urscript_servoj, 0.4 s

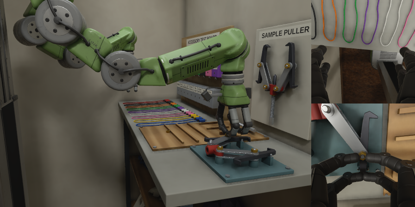R joints 8 15 23 70 132 132 42, 570 -268 42, 6 -1 -100, 15 99 0, 8, tips 19 -12 131, 18 11 131, -18 6 129, -18 -5 129. L joints 27 -32 79 69 65 -154 129, 393 355 119, 0 0 -100, 0 -100 0, 126, tips 18 74 147, 18 -74 147, -18 -74 147, -18 74 147. Torso joints 788. Base. Camera 153 -828 259, 30 94 -18, 95 -31 -1
servoj([0.1446, 0.2662, 0.3946, 1.2260, 2.3022, 2.2973, 0.7335]) # right
rq_move(240) # right
set_thumb([0.019, -0.012, 0.131]) # right
set_index([0.018, 0.011, 0.131]) # right
set_middle([-0.018, 0.006, 0.129]) # right
set_ring([-0.018, -0.005, 0.129]) # right
servoj([0.4680, -0.5608, 1.3713, 1.2005, 1.1426, -2.6934, 2.2457]) # left
rq_move(0) # left
set_thumb([0.018, 0.074, 0.147]) # left
set_index([0.018, -0.074, 0.147]) # left
set_middle([-0.018, -0.074, 0.147]) # left
set_ring([-0.018, 0.074, 0.147]) # left
set_torso([0.788])
set_base([0.000, 0.000, 0.0000])

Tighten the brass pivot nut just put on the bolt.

servoj([0.1456, 0.2686, 0.3789, 1.2417, 2.3019, 2.2897, 0.8597]) # right
rq_move(255) # right
set_thumb([0.018, -0.001, 0.124]) # right
set_index([0.018, -0.007, 0.120]) # right
set_middle([-0.018, -0.006, 0.122]) # right
set_ring([-0.018, 0.008, 0.121]) # right
servoj([0.4678, -0.5599, 1.3714, 1.1993, 1.1426, -2.6935, 2.2460]) # left
set_base([0.000, 0.000, 0.0001])
